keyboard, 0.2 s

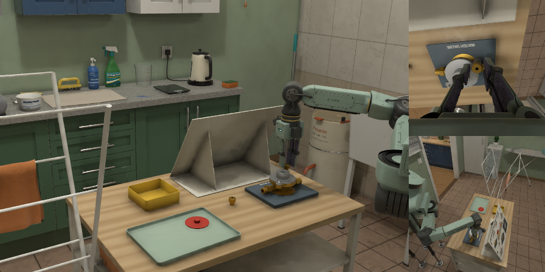R 303 578 1488, 0 100 0, 89 0 46, 28. Base. Camera 681, 1 31 95, 100 -3 0

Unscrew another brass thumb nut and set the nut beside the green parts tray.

> e25
